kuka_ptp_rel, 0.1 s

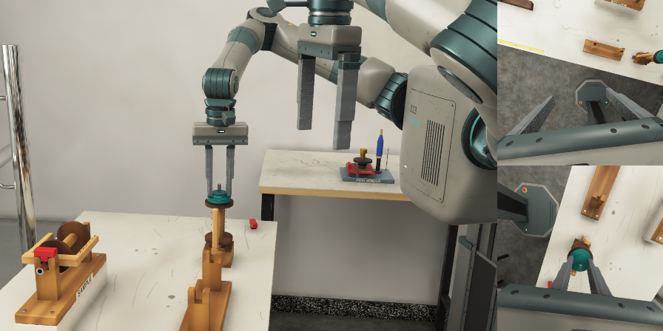R joints 121 41 -125 118 -75 68 159, 531 -225 1040, 0 0 -100, 100 -5 0, 34. L joints 121 44 -80 120 -54 104 -90, 424 200 1279, 0 0 -100, 13 -99 0, 128. Torso joints 745. Base. Camera 697 1009 1461, -18 -94 -28, -98 18 3

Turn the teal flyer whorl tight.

R: PTP_REL {A1 -0.51, A2 0.51, A3 0.74, A4 0.04, A5 -0.28, A6 0.36, A7 -6.14}
R: GRIP(45.2)
